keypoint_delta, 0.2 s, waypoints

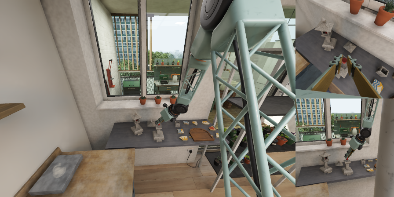R 104 570 718, -32 80 51, 84 -1 55, 21. Camera 751, 0 43 90, 100 0 0

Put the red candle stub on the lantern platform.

R501502500505501503492501495
